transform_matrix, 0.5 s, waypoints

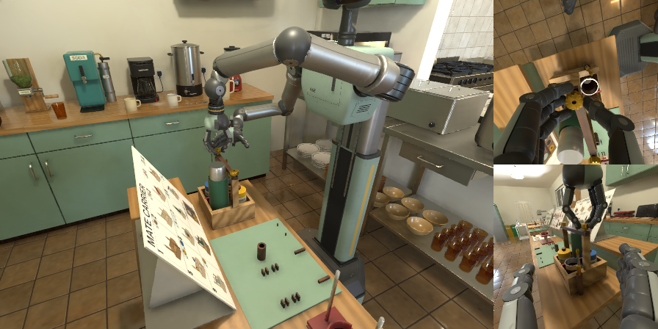R 449 -198 188, 50 87 -3, 87 -50 -1, 126, tips 0 -75 145, 23 74 147, 0 74 147, -23 74 147. L 545 -89 236, 1 -1 -100, -93 36 -1, 23, tips 0 19 146, 23 -12 145, 0 -22 147, -23 -12 145. Base. Camera 851 810 682, -38 -79 -48, -90 43 0
right matrix: 0.021 0.866 0.500 0.449 0.023 -0.500 0.866 -0.198 1.000 -0.006 -0.030 0.188; gripper: 0.126; thumb: 0.000 -0.075 0.145; index: 0.023 0.074 0.147; middle: 0.000 0.074 0.147; ring: -0.023 0.074 0.147
left matrix: -0.362 -0.932 0.011 0.545 -0.932 0.362 -0.006 -0.089 0.002 -0.012 -1.000 0.236; gripper: 0.023; thumb: 0.000 0.019 0.146; index: 0.023 -0.012 0.145; middle: 0.000 -0.022 0.147; ring: -0.023 -0.012 0.145
base: 0.000 0.000 0.000

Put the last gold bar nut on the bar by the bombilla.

right matrix: 0.021 0.866 0.500 0.448 0.023 -0.500 0.866 -0.199 1.000 -0.006 -0.031 0.188
left matrix: -0.974 -0.227 -0.002 0.547 -0.227 0.974 -0.001 -0.089 0.002 0.000 -1.000 0.237; gripper: 0.008; thumb: 0.000 0.011 0.143; index: 0.023 -0.013 0.145; middle: 0.000 -0.008 0.143
